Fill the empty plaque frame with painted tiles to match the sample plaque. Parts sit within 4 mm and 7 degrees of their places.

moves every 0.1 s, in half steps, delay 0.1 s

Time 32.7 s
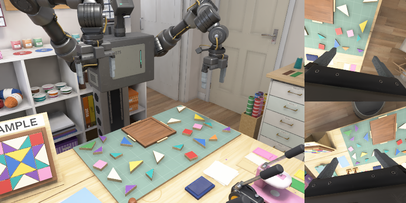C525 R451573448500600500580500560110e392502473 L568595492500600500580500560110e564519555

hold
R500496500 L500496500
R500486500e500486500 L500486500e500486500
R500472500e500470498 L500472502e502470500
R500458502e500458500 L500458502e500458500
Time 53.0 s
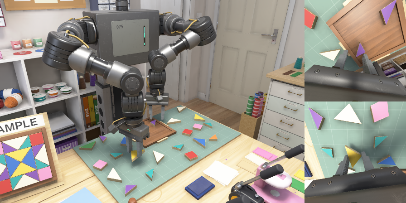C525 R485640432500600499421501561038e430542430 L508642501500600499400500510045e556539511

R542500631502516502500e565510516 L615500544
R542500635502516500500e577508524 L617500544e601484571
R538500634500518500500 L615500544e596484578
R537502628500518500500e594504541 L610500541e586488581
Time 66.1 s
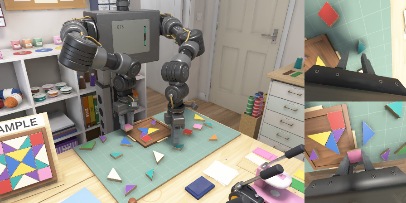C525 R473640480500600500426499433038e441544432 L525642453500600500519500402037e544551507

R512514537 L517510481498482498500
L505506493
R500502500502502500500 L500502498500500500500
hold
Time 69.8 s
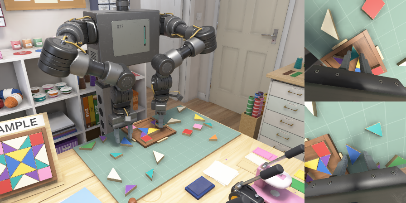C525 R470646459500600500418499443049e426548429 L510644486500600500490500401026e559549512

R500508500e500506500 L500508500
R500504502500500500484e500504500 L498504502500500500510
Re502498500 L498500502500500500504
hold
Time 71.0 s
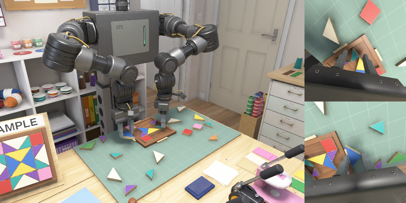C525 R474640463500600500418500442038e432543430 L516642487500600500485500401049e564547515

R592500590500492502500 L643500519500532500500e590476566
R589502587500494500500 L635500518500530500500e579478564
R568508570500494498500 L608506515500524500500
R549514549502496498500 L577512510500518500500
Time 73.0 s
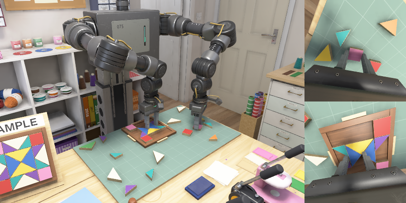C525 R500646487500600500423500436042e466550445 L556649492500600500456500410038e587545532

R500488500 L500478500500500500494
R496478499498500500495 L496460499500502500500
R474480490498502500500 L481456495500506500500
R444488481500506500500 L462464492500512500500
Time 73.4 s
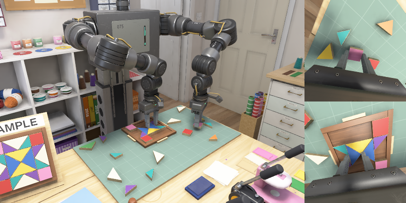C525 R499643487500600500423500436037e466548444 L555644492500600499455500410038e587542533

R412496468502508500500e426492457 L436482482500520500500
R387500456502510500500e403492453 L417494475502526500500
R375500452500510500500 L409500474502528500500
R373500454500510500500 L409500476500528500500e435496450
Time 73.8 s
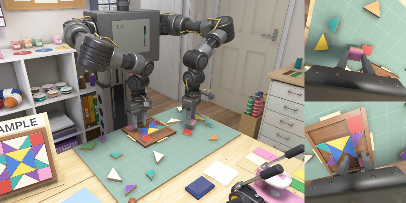C525 R482642481500600500420500440037e451546436 L543640489500600500444500417038e580540526

R377500455500512502500 L411498478498528500500
R379502457500512502500 L413500478498526500500
R403508465500508500500 L430510481500522500500
R429514475500506500500 L449518486500516500500
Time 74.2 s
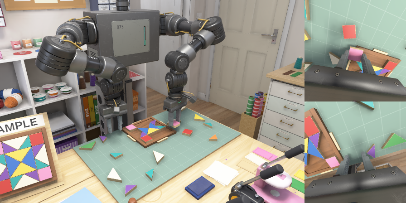C525 R456642471500600500415500447037e421546428 L524640484500600499428500431038e566540516

R464510488 L475514494
R491504495 L494506499
L502502502
R502500502
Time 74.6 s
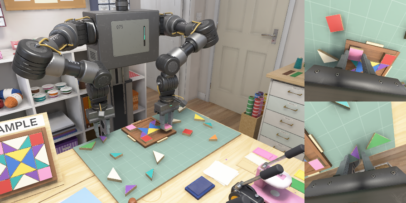C525 R446644467501600500414501450037e407548428 L517642482500600500423500436038e559542513

L500500500
hold
R500502500
R502512502 L500506502500502500500
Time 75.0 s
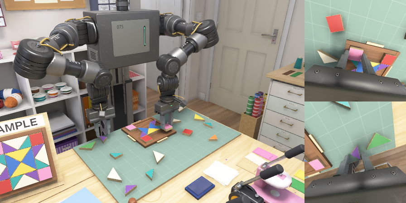C525 R446644467500600500414500450037e407548428 L517643482500600500423500436038e560542513

R502520502 L500512502
R500520500 L500516502
R500516498 L498514502
R500510500 L498512502
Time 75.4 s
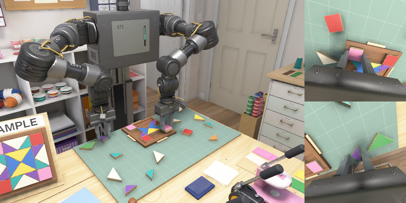C525 R446647467500600500414500450037e407551428 L517645482500600500423500437038e559544512

R500504502500500500485 L500508502500500500510
Re508494501 L502504502500500500504
hold
hold
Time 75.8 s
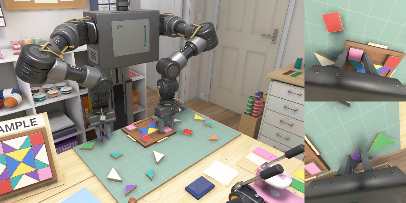C525 R446649467500600500414500450027e408552428 L517647482500600500423500437048e559545512

hold
R500498500500500500494
R500494500 L500498500
R500478500 L500484500
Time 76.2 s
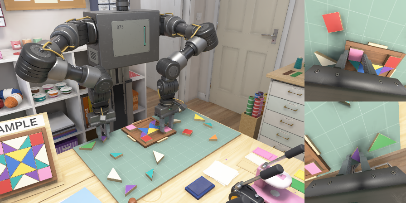C525 R446648467500600500414500450026e408551428 L517647482500600500423500437042e559545512

R504460501 L502470502500500500507
R525458504500490500500 L516474514500502500500
R550468510500478502500 L533486527500504500500
R583482515500464502500 L555496542500506500500
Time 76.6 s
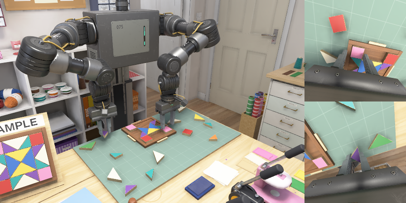C525 R449641468500600500416500445026e410546428 L519642484500600500422500438049e561542513

R608494519500454500500 L573500551500508500500e570484541
R617498521500452500500 L578500558500508502500e571484549
R617500521500450500500 L576500558500508500500
R615500522500450498500 L574500559502508500500
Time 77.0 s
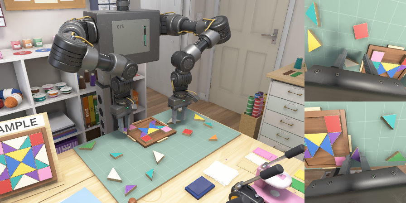C525 R473640472499600500439500421026e434544430 L535642495500600499419500442049e575539522

R615500522500450498500e601494538 L576500556502508500500
R617498521500450498500e599488545 L578500558500508500500
R615500520500452498500 L574500557500508500500
R594508517500462498500 L560506547500508500500
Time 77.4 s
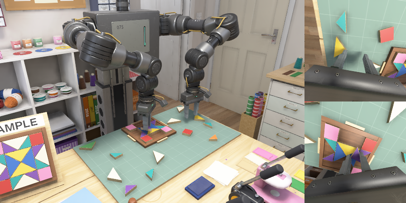C525 R498640476499600500473500404026e456543439 L551642508500600499415500447049e590538536

R565516512500472498500 L542514534
R531512503500484498500 L521512515
R508506499
L500500500
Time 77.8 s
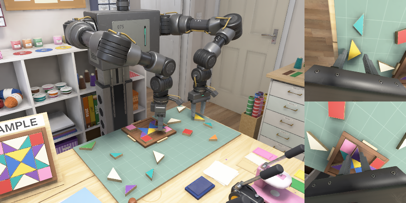C525 R510642479500600500491500400026e468544446 L559644514500600499414499450049e597538545

hold
hold
hold
R498506500 L500512500500502500500
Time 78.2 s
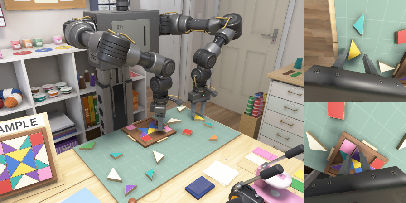C525 R510642479500600500491500400026e468544446 L559644514500600500414500450049e597539545

R496512501 L500522498
R498514502 L500520498
R500512502 L498514500
R501508504 L498508500
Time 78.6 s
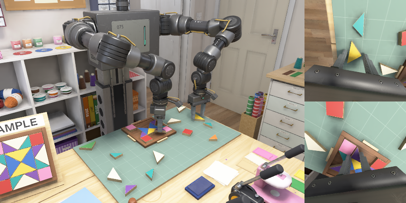C525 R510645479500600500491500400026e468546446 L559648513500600500413500450049e597541545

R501504504500502500510 L500504500500500500484
R500502502500502500504
R500500500500500500500
hold
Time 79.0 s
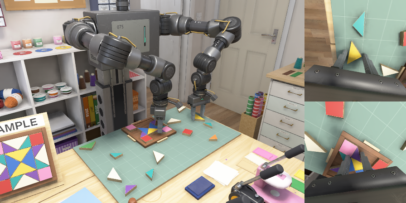C525 R510646479500600500490500401036e468547446 L559649514500600500413500450041e597542545

hold
hold
R498498500 L500496500500500500494e497492496
R498488500 L500478500e498478498
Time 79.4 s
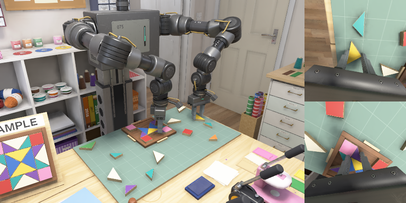C525 R510646479500600500490500400030e468547446 L559648514500600500413500450038e597542545

R495478497500500500507 L496458499500496500500e498468500
R483480483 L472458492500480500500e490472487
R464490465500498500500 L446468480500460500500e469486460
R440496443500496500500 L414484468502438500500e446498432
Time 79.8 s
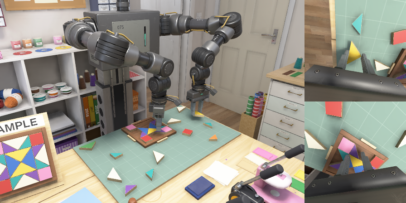C525 R507642477500600500490500400037e466544444 L555641513500600499419499441038e596537544

R421500426500496500500 L387494456502418500500
R414502421500496500500 L375500454500410500500
R414500421500496500500 L375500454500408500500
R416498423500496500500 L379500455500408500500
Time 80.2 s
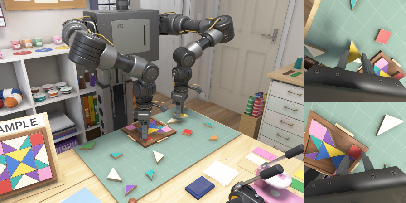C525 R491642461500600500493500400037e449542435 L531640503500600500467500406038e581539527

R416498423500496500500 L377500457498406500500e398522434
R416500423500496500500 L377500455498408500500
R419502424500496500500e409486489 L381500455500412500500
R433508438e428490494 L403508465500426500500
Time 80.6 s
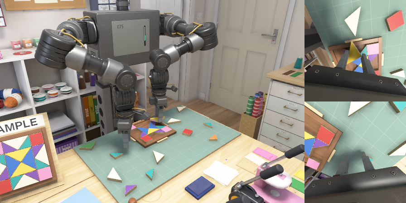C525 R472642444501600500497500400037e425541429 L505640493500600500535500406038e559544513

R452512455500498502500e453500498 L433516476498448500500
R476510478e473506498 L468514489498472502500
L493506497
hold
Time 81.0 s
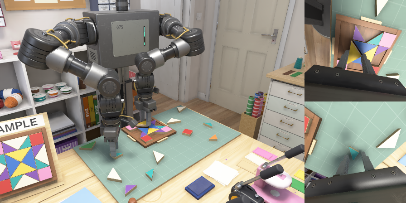C525 R463644436500600501498501400037e414540428 L492642489500600500563500422038e545550507

L502500502500500500500
hold
hold
R500512500 L500506498
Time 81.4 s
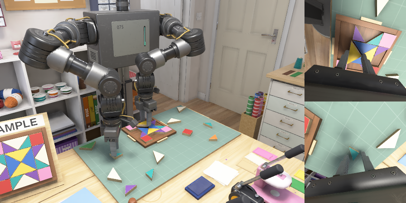C525 R464644436500600500498500400037e414540428 L492642489500600500563500423038e545550507

R500522502 L502512498
R500522502 L502514498
R500516500 L502510498
R502508500 L500506500
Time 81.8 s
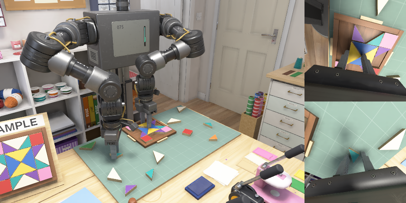C525 R464648436500600500498500400037e415543428 L493645488500600500563500422038e545552507

R502502500500500498484 L500504500500498500510
L500502500500498500504
hold
hold
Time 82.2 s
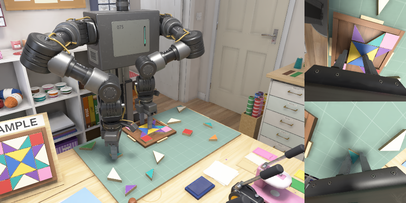C525 R464648436500600500498500400026e414544428 L493645488500600500564500423048e545552507

hold
R500500502498500500494
R500496502 L500498500
R498478500 L500488500
